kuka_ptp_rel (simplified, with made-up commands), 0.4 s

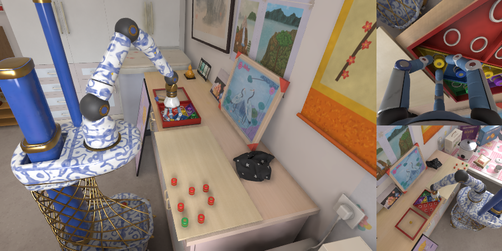R joints -47 35 -17 113 14 35 -9, 419 226 42, 1 -3 -100, 86 51 -1, 31, tips 0 -23 147, 20 12 147, -20 12 147. Torso joints 524. Base. Camera 223 -821 723, 22 79 -56, 97 -25 4

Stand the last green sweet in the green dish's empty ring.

PTP_REL {A1 -0.59, A2 -3.55, A3 -1.13, A4 0.20, A5 -1.61, A6 3.27, A7 0.81}
GRIP(30.8)
